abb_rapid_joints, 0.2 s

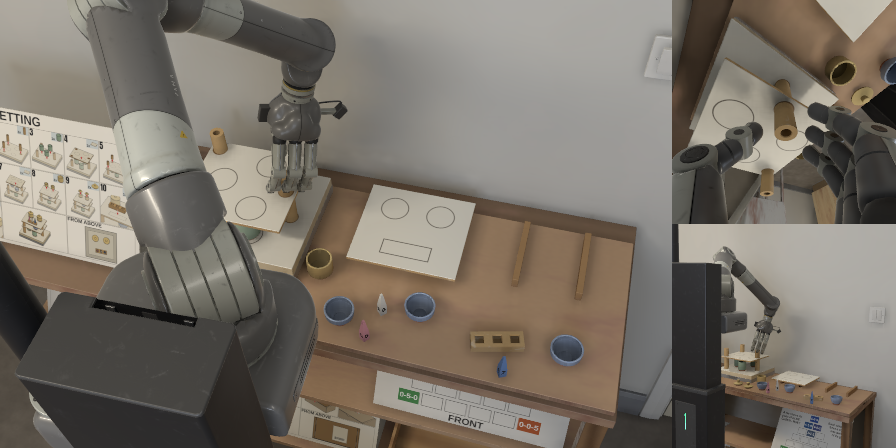R joints -38 63 -46 98 42 76 91, 562 102 194, -21 21 -96, -86 -50 8, 52, tips 0 -38 176, 30 36 178, 0 37 178, -30 36 178. Torso joints 932. Camera -404 -336 1302, 60 21 -77, 25 -97 -7
MoveAbsJ [-38.3,62.6,-45.8,98.4,41.7,75.5,91.0], vmax, fine, tool0;
g_MoveTo 51.6;
Set_thumb [0.0,-38.2,175.7];
Set_index [30.3,36.3,178.3];
Set_middle [0.0,36.8,178.1];
Set_ring [-30.3,36.5,178.3];
Set_torso [932.3];

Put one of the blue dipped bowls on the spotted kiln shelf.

MoveAbsJ [-39.0,59.3,-47.4,99.6,37.6,77.3,90.9], vmax, fine, tool0;
g_MoveTo 72.1;
Set_thumb [0.0,-48.9,175.5];
Set_index [30.3,46.7,177.9];
Set_middle [0.0,46.5,178.0];
Set_ring [-30.3,46.6,177.9];
